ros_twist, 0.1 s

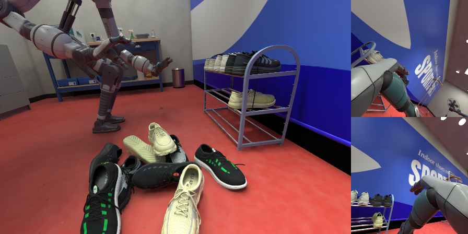R 342 -461 548, 84 -9 -53, 44 -46 77, 119, tips 21 -14 152, 30 130 154, 6 130 155. L 524 43 497, -18 -98 5, -91 15 -38, 119, tips 21 13 152, 30 -130 154, 6 -130 154. Camera 488 -1363 501, 8 94 -33, 99 -11 -8

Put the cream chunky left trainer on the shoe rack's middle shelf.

right_twist: {linear: {x: 0.043, y: -0.046, z: -0.001}, angular: {x: -1.03, y: 0.70, z: 0.10}}
right_gripper: {position: 0.119}
right_thumb: {thumb_x: 0.000, thumb_y: 0.000, thumb_z: 0.000}
right_index: {index_x: 0.000, index_y: 0.000, index_z: 0.000}
right_middle: {middle_x: 0.000, middle_y: 0.000, middle_z: 0.000}
left_twist: {linear: {x: 0.000, y: 0.000, z: 0.000}, angular: {x: 0.00, y: 0.00, z: 0.00}}
left_gripper: {position: 0.119}
left_thumb: {thumb_x: 0.000, thumb_y: 0.000, thumb_z: 0.000}
left_index: {index_x: 0.000, index_y: 0.000, index_z: 0.000}
left_middle: {middle_x: 0.000, middle_y: 0.000, middle_z: 0.000}
